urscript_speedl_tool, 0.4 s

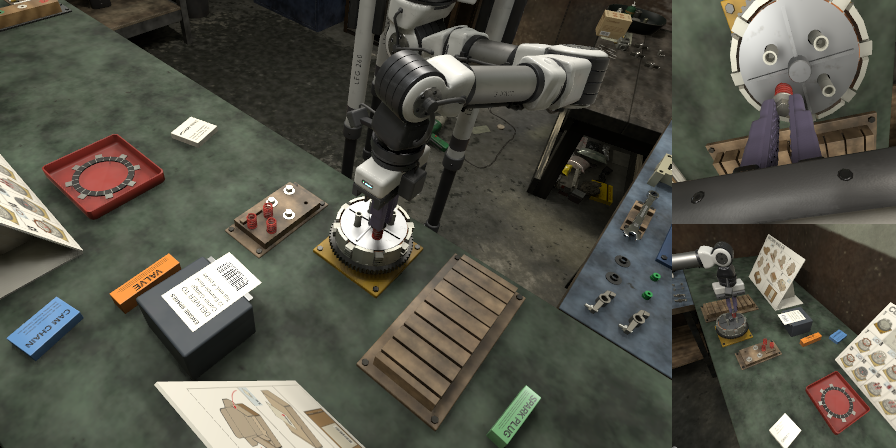R 104 491 461, 0 100 0, 66 0 75, 11. Base. Camera 610, 5 74 67, 100 -7 0

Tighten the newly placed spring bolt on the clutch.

speedl(in_tool([-0.001, -0.001, 0.000, 0.00, 0.02, 2.18]), a=5)
rq_move(255)
set_base([0.000, 0.000, 0.000])
